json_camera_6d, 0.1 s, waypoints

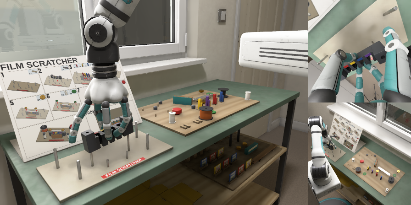R -118 77 613, 2 95 31, 68 22 -70, 22, tips 0 -21 146, 89 -29 145, 10 14 145, -11 14 146, -89 -29 145. Base. Camera 1103, -2 -96 -29
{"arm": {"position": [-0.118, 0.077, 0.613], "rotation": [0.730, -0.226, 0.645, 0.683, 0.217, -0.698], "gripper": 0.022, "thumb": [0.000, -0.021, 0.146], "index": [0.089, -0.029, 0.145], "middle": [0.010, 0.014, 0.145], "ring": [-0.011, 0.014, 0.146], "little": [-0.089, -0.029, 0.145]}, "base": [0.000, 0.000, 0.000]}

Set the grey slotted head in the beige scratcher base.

{"arm": {"position": [-0.116, 0.109, 0.624], "rotation": [0.731, -0.225, 0.645, 0.683, 0.216, -0.698], "gripper": 0.008, "thumb": [-0.001, -0.006, 0.138], "index": [0.089, -0.029, 0.145], "middle": [0.008, 0.005, 0.141], "ring": [-0.006, 0.003, 0.140], "little": [-0.090, -0.029, 0.145]}, "base": [0.000, 0.000, 0.000]}
